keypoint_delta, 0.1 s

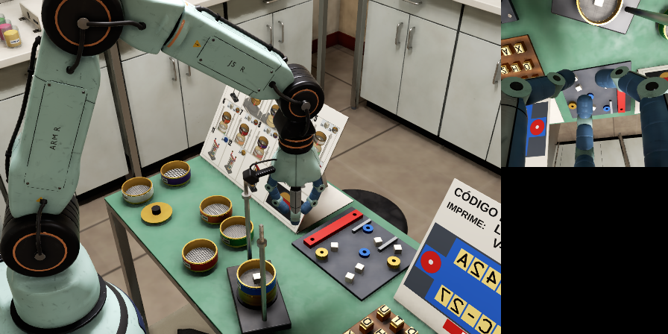R 57 692 796, 0 100 -1, 5 1 100, 24, tips 0 -20 145, 18 11 145, -17 10 145. Base. Camera 922, -2 59 81, 100 4 0

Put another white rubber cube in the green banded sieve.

R536527506503501496500501506t500497501i502501502m497501502 B500500500
